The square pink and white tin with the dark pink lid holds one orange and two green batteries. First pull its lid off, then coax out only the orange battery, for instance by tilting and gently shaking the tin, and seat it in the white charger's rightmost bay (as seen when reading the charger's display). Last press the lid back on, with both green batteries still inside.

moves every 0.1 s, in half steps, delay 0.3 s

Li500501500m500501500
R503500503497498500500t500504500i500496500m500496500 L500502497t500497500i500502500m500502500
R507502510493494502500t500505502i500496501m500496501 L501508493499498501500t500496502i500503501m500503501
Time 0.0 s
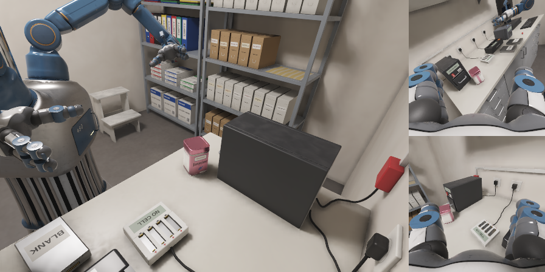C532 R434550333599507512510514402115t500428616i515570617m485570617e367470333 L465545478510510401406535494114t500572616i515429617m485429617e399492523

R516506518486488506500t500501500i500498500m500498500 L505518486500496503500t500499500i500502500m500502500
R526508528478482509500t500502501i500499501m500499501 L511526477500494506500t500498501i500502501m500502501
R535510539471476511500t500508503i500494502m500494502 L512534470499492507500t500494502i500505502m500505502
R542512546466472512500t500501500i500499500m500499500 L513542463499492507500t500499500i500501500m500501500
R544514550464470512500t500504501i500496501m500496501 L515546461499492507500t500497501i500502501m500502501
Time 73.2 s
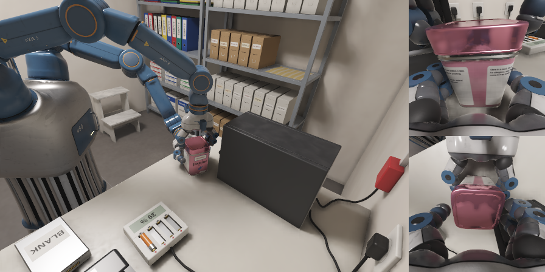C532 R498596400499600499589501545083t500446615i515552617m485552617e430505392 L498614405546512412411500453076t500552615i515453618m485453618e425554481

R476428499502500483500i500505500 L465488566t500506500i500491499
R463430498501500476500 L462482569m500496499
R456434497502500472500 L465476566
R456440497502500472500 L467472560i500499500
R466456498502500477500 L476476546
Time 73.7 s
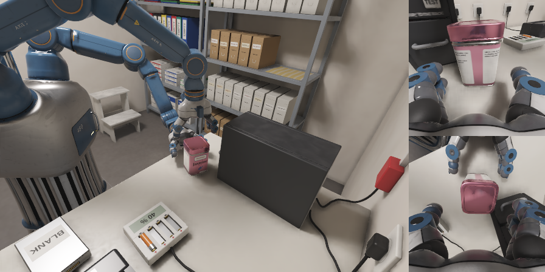C532 R496583400507600500589494545109t500434616i515565617m485565617e424492391 L491613416547512412412500453107t500566616i515437618m485436618e424549493

R479470499501500484500 L485484530
R490486499 L492492514
hold
L500498500
R499498499
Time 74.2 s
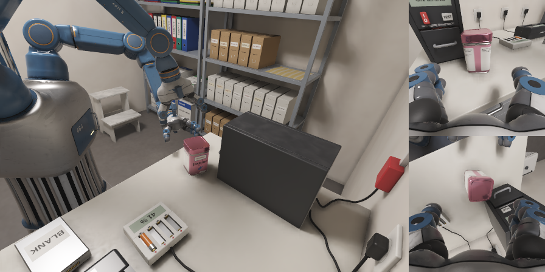C532 R486569399530595502585473545111t500433615i515566617m485566617e409471388 L484607430546512412412501453110t500567616i515434617m485434617e421540507

hold
hold
hold
hold
hold
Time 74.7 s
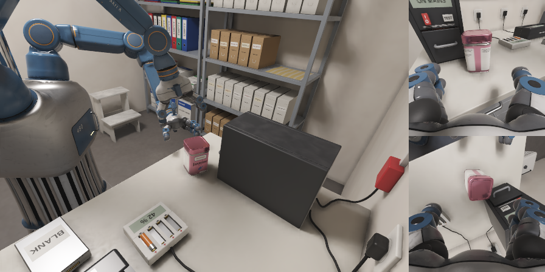C532 R486568399530595502585472545111t500433615i515566617m485566617e408471388 L484607431546512412411501453110t500567616i515434617m485434617e421539508

hold
hold
hold
hold
hold
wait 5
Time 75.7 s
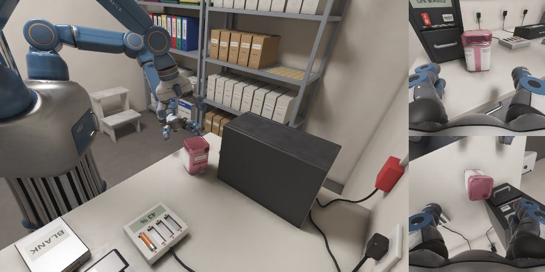C532 R486568399530595502585473545111t500433615i515566617m485566617e408471388 L484607431546512412411500453110t500567616i515434617m485434617e421539508

hold
hold
hold
hold
hold
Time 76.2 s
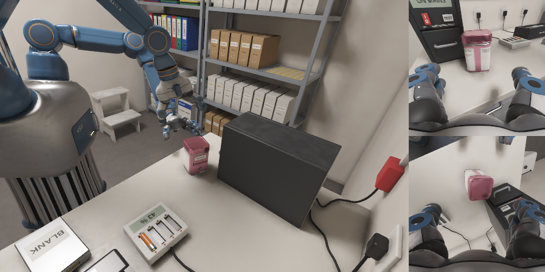C532 R486568399530595502585473545111t500433615i515566617m485566617e408471388 L484607431546512412411500453110t500567616i515434617m485434617e421539508

done
